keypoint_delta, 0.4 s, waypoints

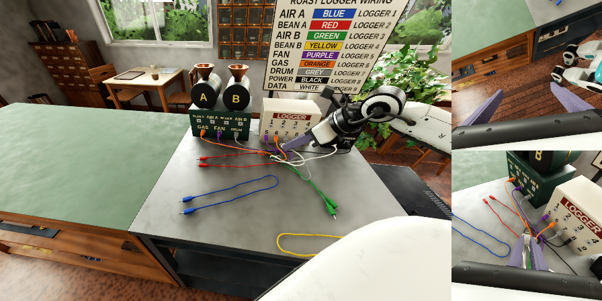R 220 342 433, -40 79 47, 76 0 65, 17. L -468 280 -50, 10 97 24, 93 0 -36, 128. Base. Head -29 40. Camera 1301, 0 64 76, 100 0 0

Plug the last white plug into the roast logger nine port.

R551508517568501549550501512 L500500500
